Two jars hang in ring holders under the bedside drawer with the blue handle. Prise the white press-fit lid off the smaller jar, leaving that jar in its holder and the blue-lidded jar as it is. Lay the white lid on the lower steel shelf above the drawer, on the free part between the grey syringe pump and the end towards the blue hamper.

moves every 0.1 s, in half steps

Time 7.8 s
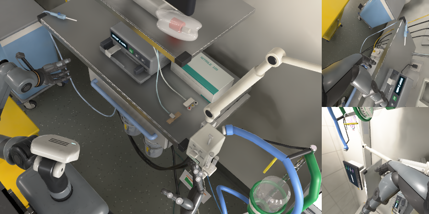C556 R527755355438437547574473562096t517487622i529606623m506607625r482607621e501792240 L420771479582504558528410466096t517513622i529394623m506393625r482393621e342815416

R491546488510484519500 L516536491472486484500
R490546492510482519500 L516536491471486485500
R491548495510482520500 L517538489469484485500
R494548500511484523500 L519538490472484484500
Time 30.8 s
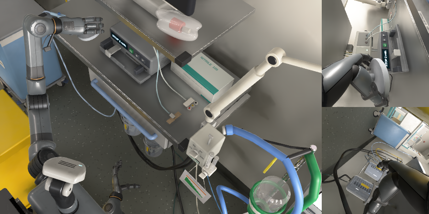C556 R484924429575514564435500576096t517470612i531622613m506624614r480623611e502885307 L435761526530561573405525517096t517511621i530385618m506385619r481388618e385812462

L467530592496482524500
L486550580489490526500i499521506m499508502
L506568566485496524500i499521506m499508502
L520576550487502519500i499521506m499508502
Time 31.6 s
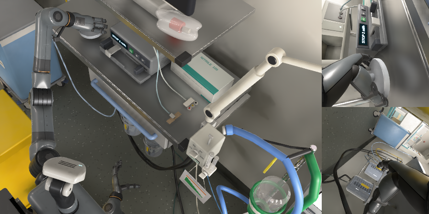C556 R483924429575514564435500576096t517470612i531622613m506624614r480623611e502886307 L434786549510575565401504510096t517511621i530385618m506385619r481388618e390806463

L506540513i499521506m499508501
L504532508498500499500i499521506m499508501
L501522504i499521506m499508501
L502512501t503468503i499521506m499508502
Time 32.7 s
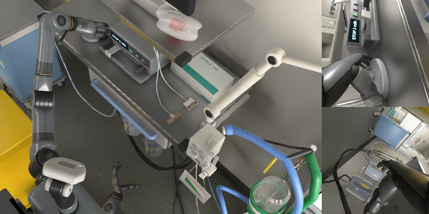C556 R483924429575514565435500576096t517470612i531622613m506624614r480623611e502886307 L435793551509575565401503510096t515511621i530384617m506383618r481388618e390811463

Lt500501499i500499499m500498499r500497498
Lt500501499i500498498m500498498r500497498
L500500500t501507498i501495496m500494496r499493495
Lt501515494i501488490m500490492r499491493
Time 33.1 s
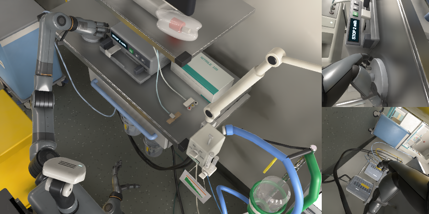C556 R483924429575514564435500576096t517470612i531622613m506624614r480623611e502886307 L435793552510576565401504510096t514516619i531381615m506380616r481384616e390811463

Lt502516491i501490492m500493494r499491493
Li500496497m500497498
L500494500i500502502m500501501
L499482497t501501498
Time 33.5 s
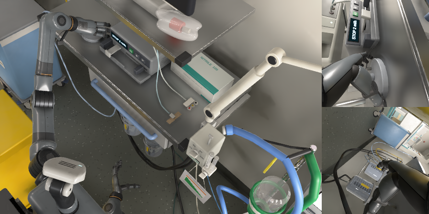C556 R483924429575514564435500576096t517470612i531622613m506624614r480623611e502886307 L435793552510576565401504510096t516531611i531373609m506374611r480375609e390810463

L498468493i500502502
L493450485
L485440476
L469448461
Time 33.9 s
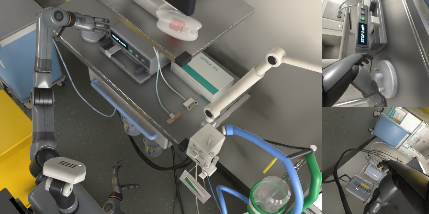C556 R483924429575514564435500576096t517470612i531622613m506624614r480623611e502886307 L434783549509576565401504510096t516532610i531375611m506374612r480375609e391804463

L453460449
L447472447
L450478450500502500500e463510491
L455482454e467510490
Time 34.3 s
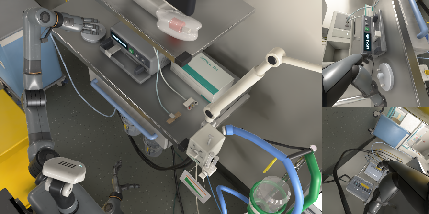C556 R483924429575514565435500576096t517470612i531622613m506624614r480623611e502886307 L423776538510575565401504511096t516532610i531375611m506374612r480375609e382806460

L462486459e470510489
L466488464e476506491
L472490471
L485494484
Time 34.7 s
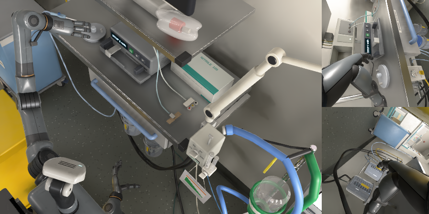C556 R483924429575514565435500576096t517470612i531622613m506624614r480623611e502886307 L416774530510575565401504511096t516532610i531375611m506374612r480375609e377807458

L495498496
hold
hold
hold
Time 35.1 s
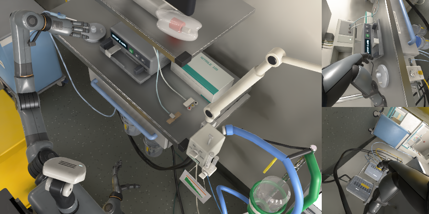C556 R483924429575514564435500576096t517470612i531622613m506624614r480623611e502886307 L415774529510575565401503511096t516532610i531375611m506374612r480375609e376807458

hold
hold
hold
hold
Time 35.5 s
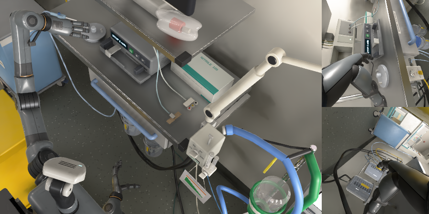C556 R483924429575514564435500576096t517470612i531622613m506624614r480623611e502886307 L415774530510575565401503511096t516532610i531375611m506374612r480375609e376807458

hold
hold
hold
hold
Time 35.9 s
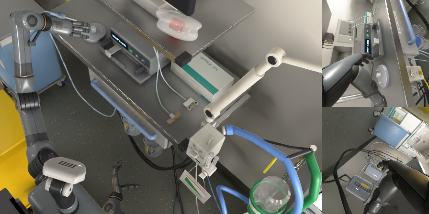C556 R483924429575514564435500576096t517470612i531622613m506624614r480623611e502886307 L415774529510575565401503511096t516532610i531375611m506374612r480375609e376807458

done
